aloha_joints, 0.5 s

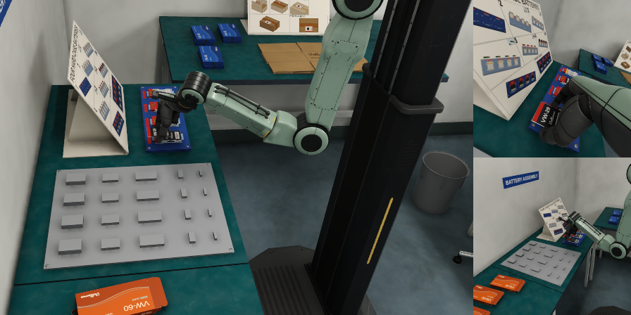R joints 16 -1 115 -30 -87 74, 510 -221 62, 30 1 -95, 0 -100 -1, 31, tips 20 21 148, 19 90 149, 8 53 80, -13 49 72. Torso joints 672. Base. Camera 628 1054 911, -23 -77 -59, -97 21 9
[0.284, -0.020, 2.006, -0.530, -1.517, 1.294, 0.27, 0.020, 0.021, 0.148, 0.019, 0.090, 0.149, 0.008, 0.053, 0.080, -0.013, 0.049, 0.072, 0.672, 0.000, 0.000, 0.000]

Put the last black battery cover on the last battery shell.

[0.601, 0.054, 1.912, -0.372, -1.346, 1.059, 0.14, 0.020, 0.026, 0.148, 0.020, 0.086, 0.149, 0.008, 0.053, 0.080, -0.013, 0.049, 0.072, 0.672, 0.000, 0.000, 0.000]
